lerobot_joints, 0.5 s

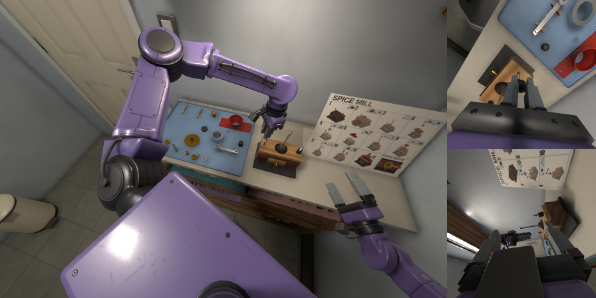R joints 102 71 39 124 96 -41 -93, 490 -148 178, 67 74 0, 0 0 -100, 94. L joints 118 36 56 99 -45 -85 42, 513 155 172, 0 0 -100, 59 81 0, 18. Torso joints 811. Base. Head 40 58. Camera 103 43 662, 41 34 -85, 64 -77 0
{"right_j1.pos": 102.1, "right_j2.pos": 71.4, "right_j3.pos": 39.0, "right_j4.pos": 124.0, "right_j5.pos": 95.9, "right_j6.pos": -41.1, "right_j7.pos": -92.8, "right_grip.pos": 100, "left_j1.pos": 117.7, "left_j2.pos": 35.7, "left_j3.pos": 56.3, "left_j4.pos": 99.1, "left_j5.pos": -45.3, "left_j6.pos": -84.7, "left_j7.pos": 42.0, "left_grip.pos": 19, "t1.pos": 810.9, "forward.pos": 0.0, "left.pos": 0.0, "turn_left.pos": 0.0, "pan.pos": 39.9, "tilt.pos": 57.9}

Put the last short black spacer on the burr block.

{"right_j1.pos": 102.1, "right_j2.pos": 71.4, "right_j3.pos": 39.0, "right_j4.pos": 124.1, "right_j5.pos": 95.9, "right_j6.pos": -41.1, "right_j7.pos": -92.9, "right_grip.pos": 100, "left_j1.pos": 116.6, "left_j2.pos": 35.1, "left_j3.pos": 56.3, "left_j4.pos": 99.0, "left_j5.pos": -46.1, "left_j6.pos": -83.2, "left_j7.pos": 41.2, "left_grip.pos": 0, "t1.pos": 810.9, "forward.pos": 0.0, "left.pos": 0.0, "turn_left.pos": 0.0, "pan.pos": 39.9, "tilt.pos": 57.9}
